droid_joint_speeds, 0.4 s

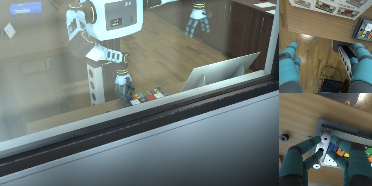R joints 83 27 -132 128 -132 63 -160, 258 -95 64, 8 1 -100, -9 100 0, 17, tips 18 -16 131, 19 17 131, -19 14 130, -19 -13 131. L joints 117 98 -103 133 -83 103 -54, 322 361 337, 0 0 -100, 0 -100 0, 112, tips 19 66 131, 19 -66 131, -19 -66 131, -19 66 131. Torso joints 788. Base. Camera 1538 -896 966, -71 49 -51, 59 81 -3

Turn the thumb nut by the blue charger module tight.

[-0.40, 0.26, 0.37, 0.00, -0.02, 0.42, 1.71, 1.00, 0.000, 0.023, -0.011, 0.000, -0.032, -0.018, 0.000, -0.031, -0.016, 0.000, 0.031, -0.018, 0.00, 0.00, 0.00, 0.00, 0.00, 0.00, 0.00, 0.00, 0.000, 0.000, 0.000, 0.000, 0.000, 0.000, 0.000, 0.000, 0.000, 0.000, 0.000, 0.000, 0.000, 0.000, 0.000, 0.000]
